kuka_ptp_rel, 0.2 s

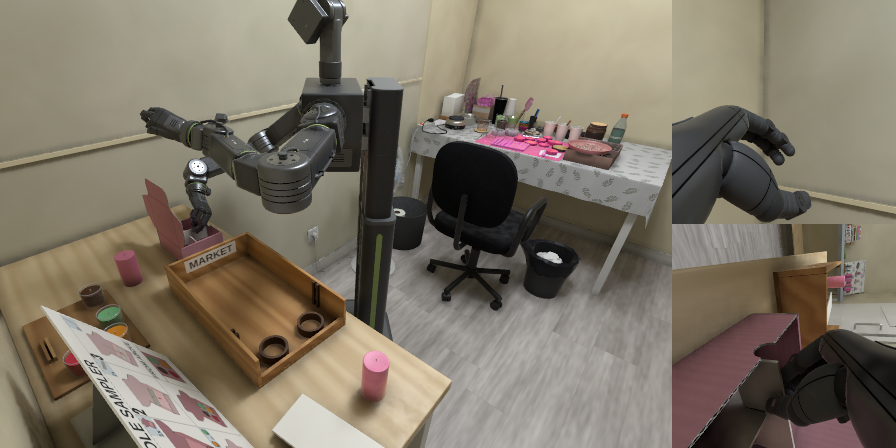R joints 48 13 -64 73 93 -61 -119, 493 98 64, 38 52 -77, -80 60 0, 0, tips 13 33 105, 20 45 106, 5 43 106, -8 35 50, -18 34 45. L joints 80 83 -82 141 -15 -36 138, 494 181 426, 65 -66 -37, -66 -26 -71, 34, tips 13 -16 105, 20 -62 106, 5 -62 105, -8 -34 56, -18 -33 50. Torso joints 743. Base. Camera 69 1118 682, -3 -86 -51, -100 3 1

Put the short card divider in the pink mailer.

R: PTP_REL {A1 -0.87, A2 -0.36, A3 0.13, A4 -1.69, A5 0.15, A6 0.25, A7 -2.02}
L: GRIP(33.8)
